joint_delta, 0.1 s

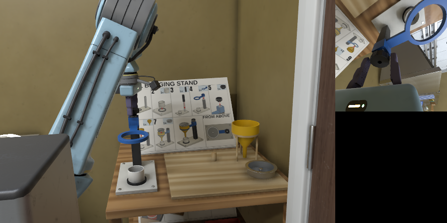R joints 60 30 63 94 -52 87 -93, 518 -147 1061, 1 1 -100, -97 26 0, 48. Torso joints 458. Base. Camera -346 -194 1258, 97 -8 -23, -9 -99 -5

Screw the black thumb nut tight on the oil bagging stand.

R523523536493464522248500
